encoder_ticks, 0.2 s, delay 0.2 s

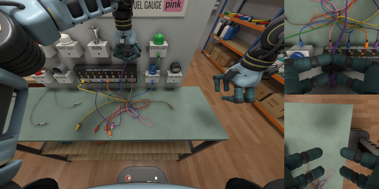R joints 130 76 -105 118 -70 107 41, 374 -319 220, -1 0 -100, -100 -4 1, 25, tips 19 -21 109, 19 21 109, -19 21 109, -19 -20 109. L joints 124 8 -112 54 -56 95 132, 554 64 273, 5 0 -100, 1 100 0, 0, tips 19 6 107, 19 -7 107, -19 -11 107, -19 12 107. Torso joints 644. Base. Head 0 48. Camera 131 -1 503, 67 0 -74, 0 -100 0
3524,2916,854,3388,1250,3263,2512,25,19,-21,109,19,21,109,-19,21,109,-19,-20,109,3458,2142,778,2667,1414,3133,3544,0,19,6,107,19,-7,107,-19,-11,107,-19,12,107,644,0,0,2048,2047,2595

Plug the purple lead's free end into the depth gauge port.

3525,2917,854,3390,1250,3264,2513,26,19,-22,109,19,21,109,-19,21,109,-19,-20,109,3458,2139,779,2659,1415,3139,3540,27,19,22,109,19,-22,109,-19,-22,109,-19,22,109,644,0,0,2048,2046,2594
